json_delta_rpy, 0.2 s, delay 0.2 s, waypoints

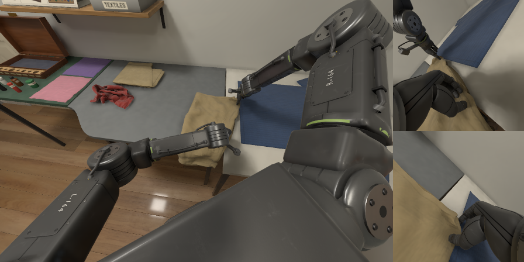R 531 -495 23, 0 0 -100, 80 -60 0, 11, tips 13 22 105, 13 55 106, 5 37 59, -8 35 51, -18 34 47. L 336 -274 20, 0 -1 -100, -56 83 0, 17, tips 13 -27 104, 18 -58 105, 4 -55 106, -11 -57 103, -24 -58 93. Base. Head -26 54. Camera 119 -34 535, 52 -25 -82, -44 -90 0

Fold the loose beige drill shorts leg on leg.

{"right": {"position": {"x": 0.0, "y": 0.1, "z": 0.0}, "rotation": {"roll": 0.2, "pitch": -0.4, "yaw": 0.2}, "grip": 0.36, "thumb": {"thumb_x": -0.1, "thumb_y": -12.2, "thumb_z": 0.2}, "index": {"index_x": -0.3, "index_y": 13.7, "index_z": -0.1}, "middle": {"middle_x": 0.0, "middle_y": 0.1, "middle_z": 4.0}, "ring": {"ring_x": 0.0, "ring_y": -1.2, "ring_z": 3.2}, "little": {"little_x": 0.1, "little_y": -0.4, "little_z": 2.6}}, "left": {"position": {"x": 0.2, "y": -0.1, "z": 0.5}, "grip": 0.48, "thumb": {"thumb_x": -0.8, "thumb_y": 15.2, "thumb_z": 0.4}, "index": {"index_x": 0.1, "index_y": -6.2, "index_z": 0.3}, "middle": {"middle_x": -1.1, "middle_y": -8.3, "middle_z": -0.7}, "ring": {"ring_x": 0.0, "ring_y": -7.3, "ring_z": -1.1}, "little": {"little_x": 0.8, "little_y": -6.7, "little_z": -0.7}}, "base": {"forward": 0.0, "left": -0.1, "turn_left": 0.0}, "head": {"pan": -0.4, "tilt": 0.0}}
